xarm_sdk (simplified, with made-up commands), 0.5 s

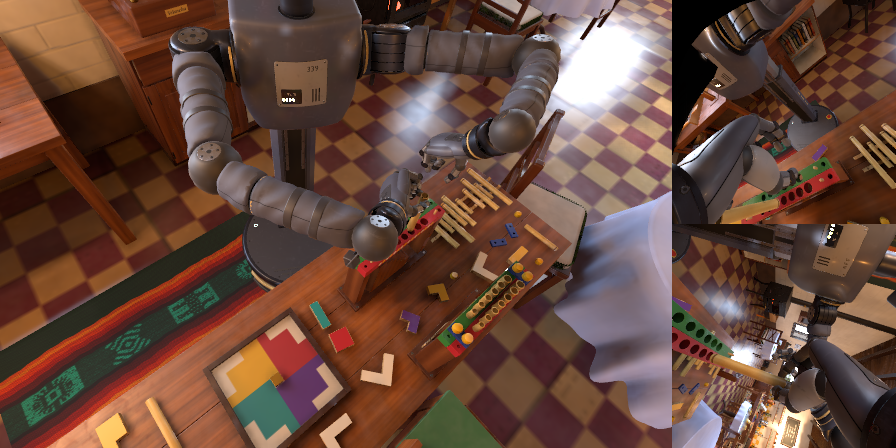R 465 197 1152, -14 89 -43, -99 -15 0, 5, tips 16 31 124, 16 59 125, 7 44 66, -10 42 58, -21 41 53. L 380 281 1122, 6 3 -100, 87 48 7, 34, tips 15 -22 124, 24 -71 125, 6 -71 125, -10 -40 66, -21 -39 59. Base. Camera 849 -106 1730, -51 17 -84, 20 98 8
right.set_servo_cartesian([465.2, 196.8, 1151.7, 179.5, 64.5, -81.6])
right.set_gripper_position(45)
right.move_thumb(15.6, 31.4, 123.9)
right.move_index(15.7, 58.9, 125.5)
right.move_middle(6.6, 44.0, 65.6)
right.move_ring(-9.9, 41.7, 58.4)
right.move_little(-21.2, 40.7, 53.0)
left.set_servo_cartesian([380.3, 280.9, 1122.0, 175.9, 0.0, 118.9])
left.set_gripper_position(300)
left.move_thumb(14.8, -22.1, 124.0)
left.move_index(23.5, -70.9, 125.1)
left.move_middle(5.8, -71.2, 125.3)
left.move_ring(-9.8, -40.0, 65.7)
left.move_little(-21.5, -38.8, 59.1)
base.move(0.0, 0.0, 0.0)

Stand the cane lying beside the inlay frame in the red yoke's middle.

right.set_servo_cartesian([464.6, 196.2, 1122.8, 178.7, 62.9, -82.3])
right.set_gripper_position(0)
right.move_thumb(15.9, 35.2, 122.9)
right.move_index(16.2, 54.5, 124.3)
right.move_middle(6.6, 44.0, 65.9)
right.move_ring(-10.1, 41.7, 58.4)
right.move_little(-20.8, 40.7, 53.2)
left.set_servo_cartesian([380.4, 280.9, 1122.0, 175.9, 0.0, 118.9])
left.set_gripper_position(303)
left.move_thumb(14.5, -21.9, 124.0)
left.move_index(23.5, -71.0, 125.1)
left.move_middle(5.8, -71.3, 125.3)
left.move_ring(-9.8, -39.9, 65.7)
left.move_little(-21.2, -38.8, 59.2)
